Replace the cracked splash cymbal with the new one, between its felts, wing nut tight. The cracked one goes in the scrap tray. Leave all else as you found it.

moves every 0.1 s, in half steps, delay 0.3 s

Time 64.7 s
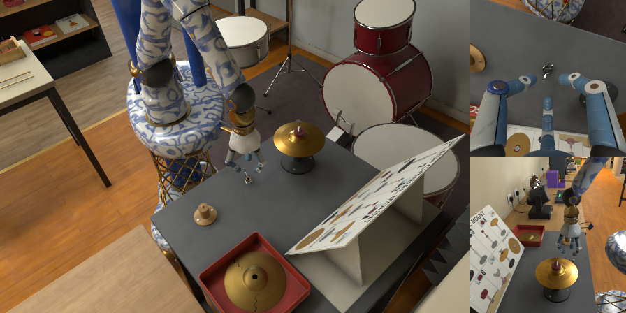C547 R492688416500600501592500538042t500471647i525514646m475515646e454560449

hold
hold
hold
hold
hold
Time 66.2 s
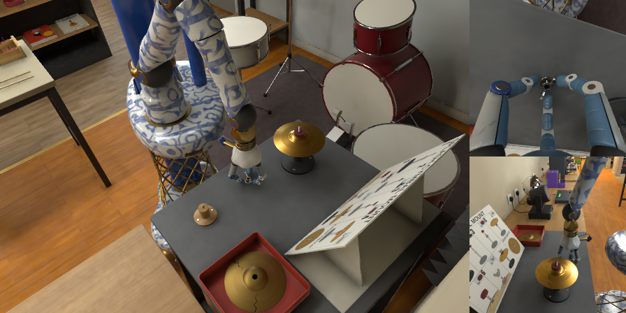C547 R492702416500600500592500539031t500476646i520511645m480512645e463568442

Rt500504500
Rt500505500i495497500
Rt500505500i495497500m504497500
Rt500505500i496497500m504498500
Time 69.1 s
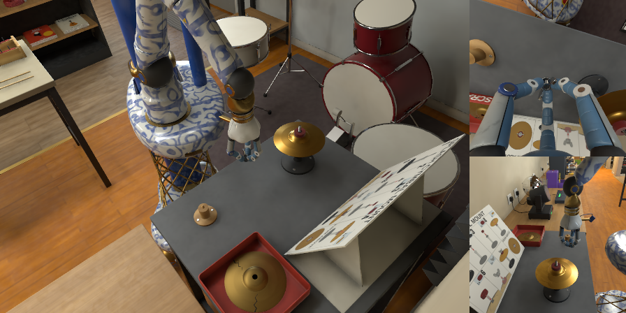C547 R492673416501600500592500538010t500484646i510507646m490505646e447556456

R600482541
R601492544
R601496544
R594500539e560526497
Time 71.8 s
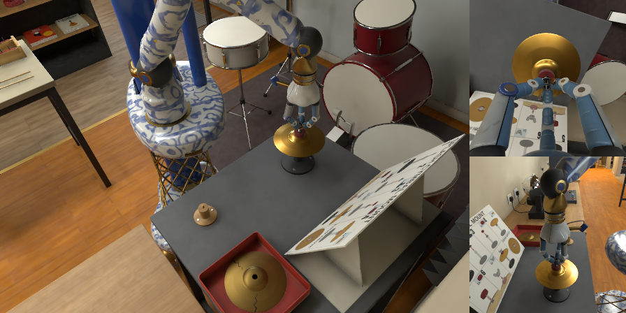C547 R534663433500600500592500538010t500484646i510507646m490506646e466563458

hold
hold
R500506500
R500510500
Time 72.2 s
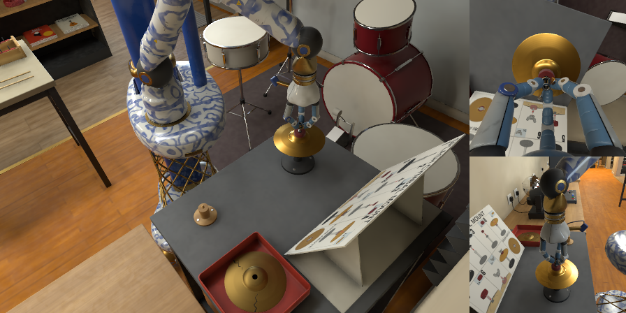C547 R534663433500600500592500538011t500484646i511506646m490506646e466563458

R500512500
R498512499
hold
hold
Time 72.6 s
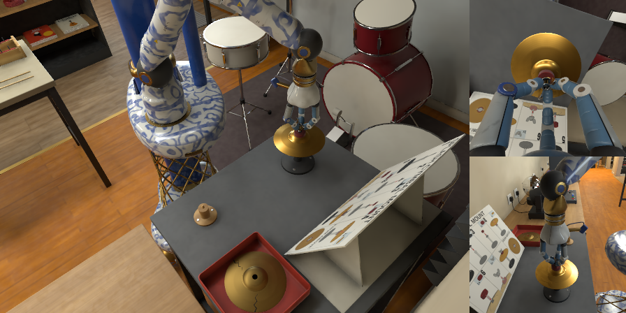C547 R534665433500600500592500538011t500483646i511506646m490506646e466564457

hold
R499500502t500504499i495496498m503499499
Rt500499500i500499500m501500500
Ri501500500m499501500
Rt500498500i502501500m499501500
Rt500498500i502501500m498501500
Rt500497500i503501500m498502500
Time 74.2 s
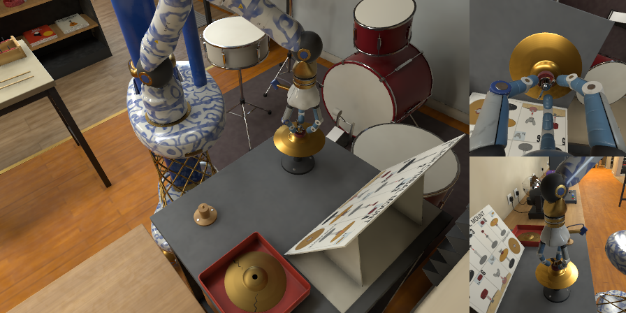C547 R534666433500600500592500538037t500473647i523513646m477513646e467564457

R507496519
R506498523
R513500528
R525500524
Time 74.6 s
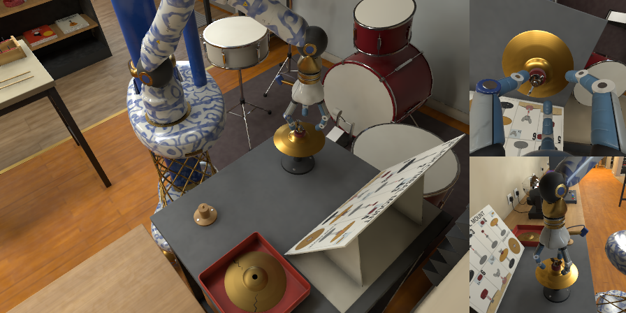C547 R537665436500600500592500538067t500458647i536521647m464521646e468565458

R536500515
R537500498
R534500482
R522500467t500503500
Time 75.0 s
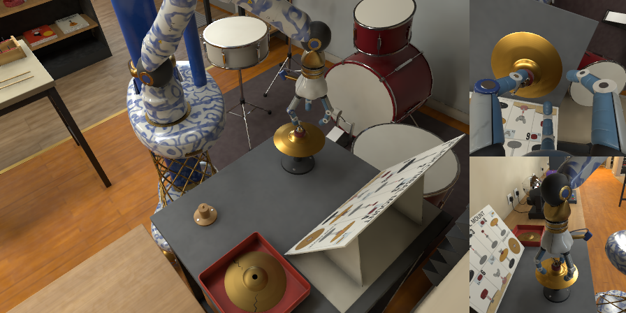C547 R541665441500600500592500538071t500455647i537521647m463521646e470565460

R506502458
R487500462t500502500
R470500473
R462500489
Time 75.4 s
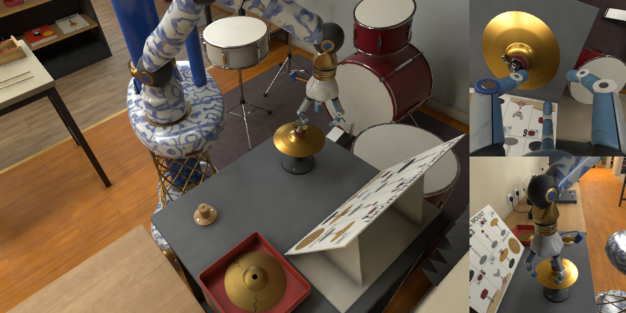C547 R547665437500600500592500538069t500457647i537521647m463521646e475570457

R459500507t500497500
R467500524
R483500537t500496500
R502500540
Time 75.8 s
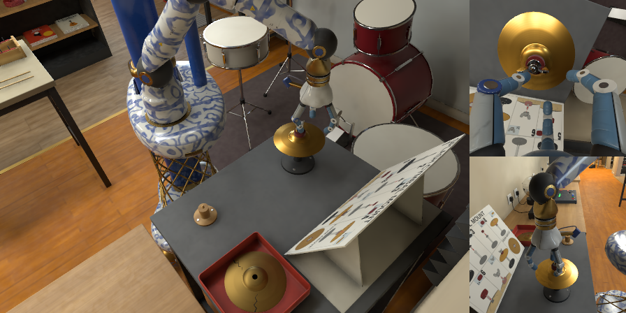C547 R541665432500600500592500538067t500460647i537521647m463521646e472568456

R520500538t500498500
R533500522
R540500505t500502500
R536500486
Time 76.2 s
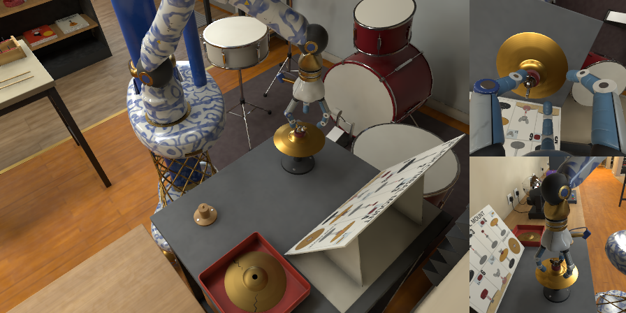C547 R539665440500600500592500538071t500455647i537521647m463521646e469565459

R527500470t500504500
R510500461t500504499
R492500458t500503499
R472500469
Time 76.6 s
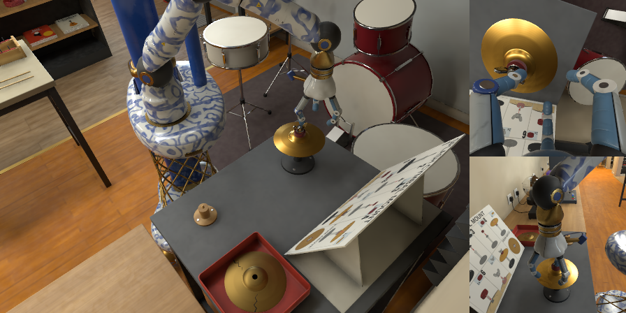C547 R547665440500600500592500538071t500454647i537521647m463521646e474569458

R462500484
R460500502t500498501
R465500520t500497501
R476500525
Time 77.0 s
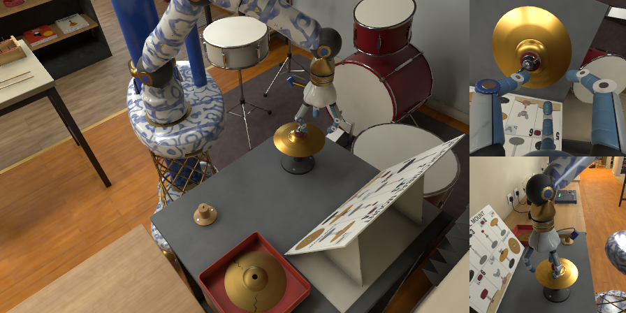C547 R544665432500600500592500538067t500460645i537521647m463521646e474569455

R490500515t500497501
hold
hold
R504498519
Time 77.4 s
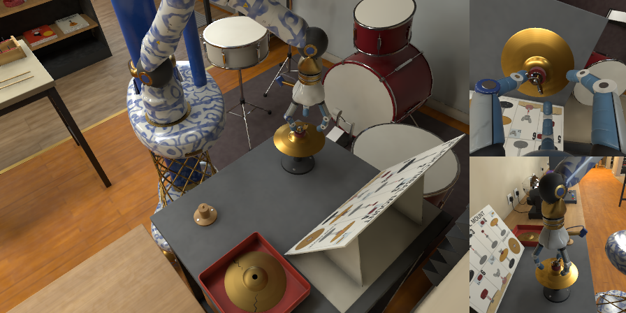C547 R537665436501600500592500539069t500457646i537521647m463521646e468565457

R513500535
R525500531
R537500517
R539500500t500503499
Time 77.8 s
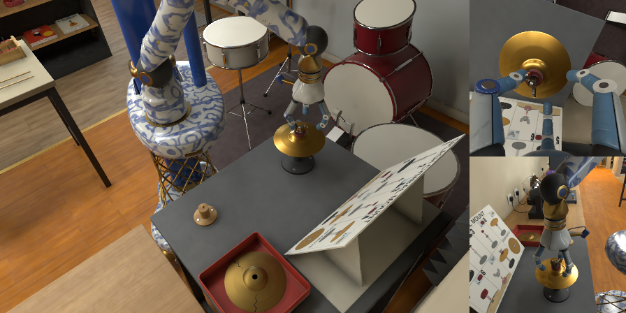C547 R538665438500600500592500538070t500455647i537521647m463521646e468565458

R536500483
R522500467t500504499
R505500457t500503500
R485500461t500502500
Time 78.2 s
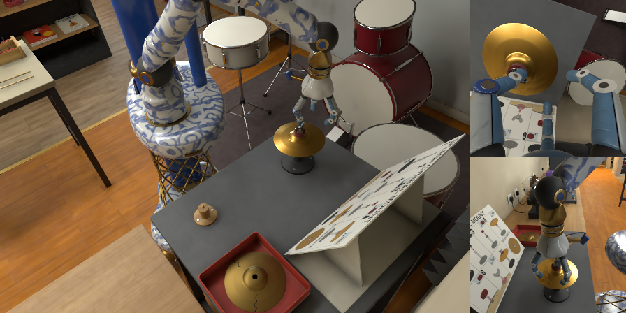C547 R546665441500600500592500538071t500455647i537521647m463521646e473568458

R470502473
R461500490t500498500
R459500507
R469500525t500496501e481482521
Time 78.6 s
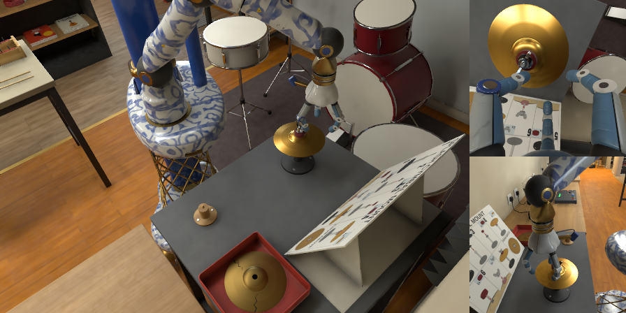C547 R545665433500600500592500538067t500460646i537521647m463521646e475570455

R483500537t500496501
R504498541
R519500537t500498500
R533500522
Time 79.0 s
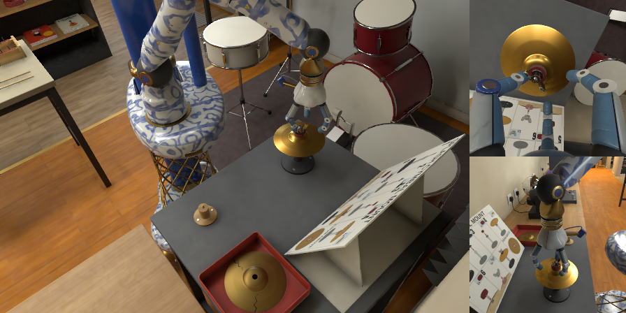C547 R538666436501600500592499539069t500458647i537521647m463521646e469566457

R540500505t500502499
R537500484
R528500468t500504499
R508500460t500504500
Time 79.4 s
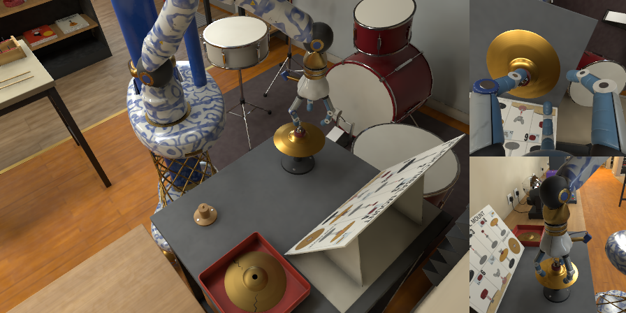C547 R543666442500600500592500538072t500453647i537521647m463521646e471566459

R489500459t500503500
R472500469
R462500484
R461500505t500498501
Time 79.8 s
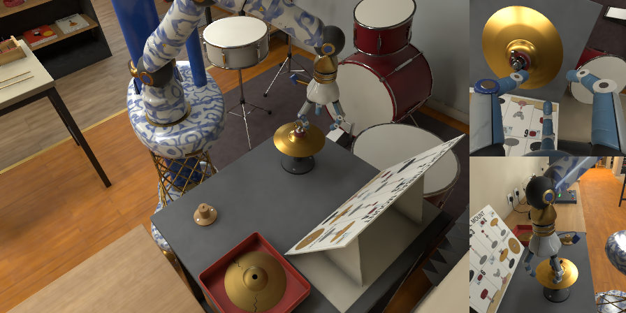C547 R547666435500600500592500538068t500458646i537521647m463521646e476570456

R466500523t500497501
R481500535t500497501
R497500541t500497500
R513500535t500498500
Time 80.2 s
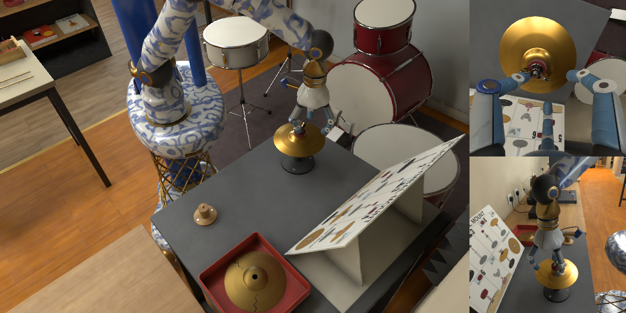C547 R540666433501600500592499538068t500460646i537521647m463521646e471567456

R524500526
R526500515t500501500
R523500506t500502500
R520500499t500504499
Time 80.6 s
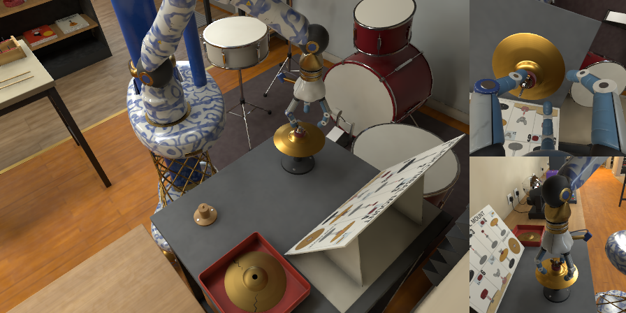C547 R540666441500600500592500538071t500454647i537521647m463521646e469565459

R518500495t500506499
R517500492t500508499
R514498490t500509499
R510500492t500511499
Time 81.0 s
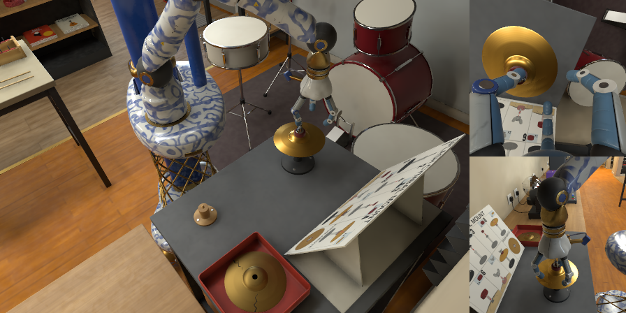C547 R544666442500600500592500538073t500451647i537521647m463521646e473568459

Rt500512499
Rt500513498
Rt500514498
Rt500515498
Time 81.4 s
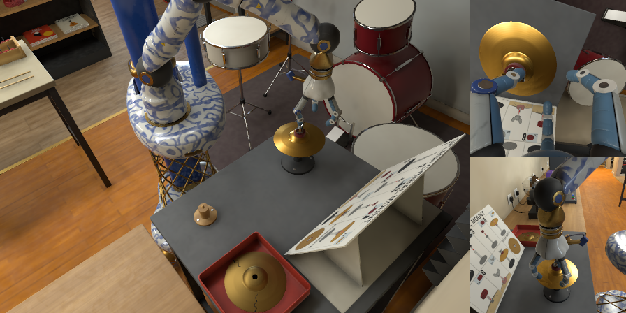C547 R546666441500600500593500537074t500451647i537521647m463521646e474569458

Rt500515498
R505498496t500516498
R494496501t500517497
R484488506
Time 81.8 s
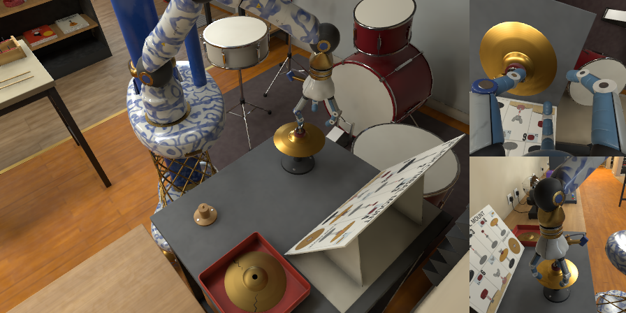C547 R545666441500600500593500537072t500452647i537521647m463521646e474569458

R487460506
R489434505t500504499i501501500m499501500
R479422520t500486502i506504500m494504500
R466422540t500477503i511506500m489506500
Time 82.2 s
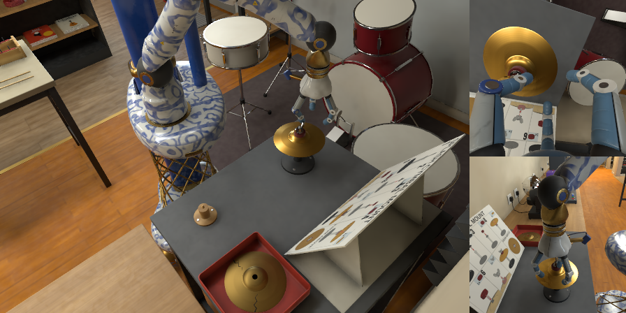C547 R543664442500600500593500538063t500467645i537521647m463521646e472567459

R458428551t500473502i515508500m485508500
R459436550t500476501i516509500m484509500
R469452539t500479500i516510500m484510500
R479470527t500480500i516510500m484510500
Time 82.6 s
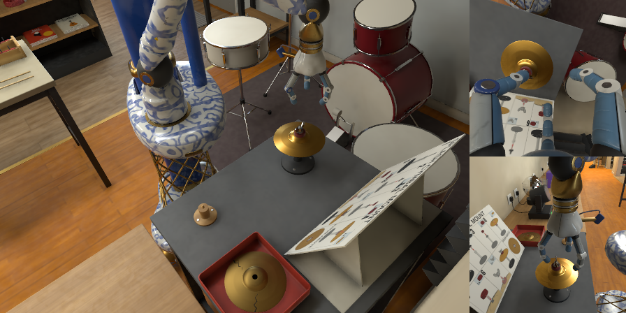C547 R538647448501600500592499538083t500453647i544525647m456525647e463561463

R489486512501500503500t500482499i515509499m485509499
Rt500490500m490506500
Rt500495500i505503500m495503500
hold
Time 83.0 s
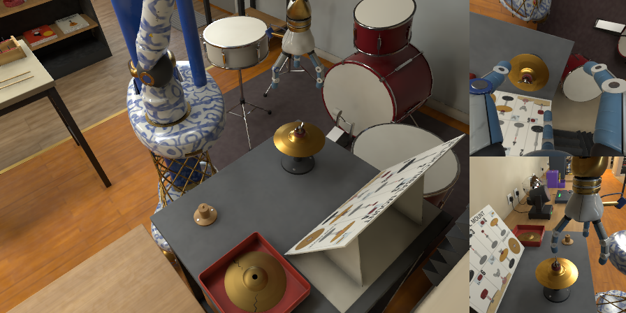C547 R533639456501600500592499538125t500429647i561535647m439535647e454556468

hold
Rt500501500
hold
hold
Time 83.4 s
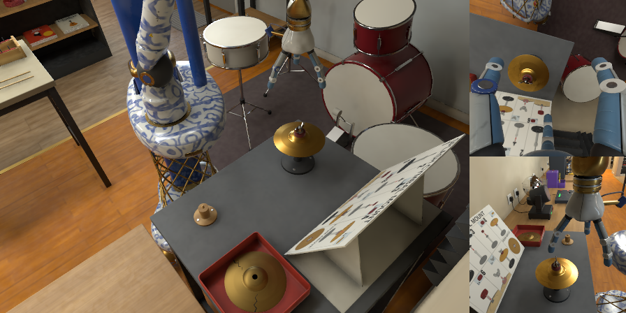C547 R532638456500600500592500538142t500417647i571541647m429541647e454556468

hold
hold
hold
hold
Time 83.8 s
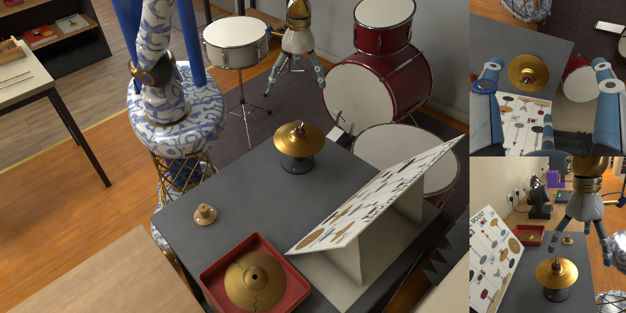C547 R532638456500600500592500538142t500418647i571541647m429541647e454556468

hold
hold
hold
hold
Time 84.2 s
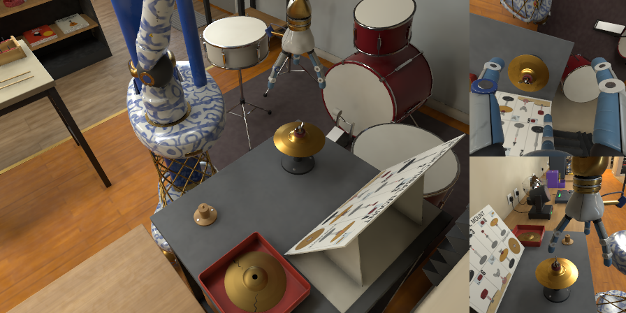C547 R532638456500600500592500538142t500418647i571541647m429541647e454556468

done
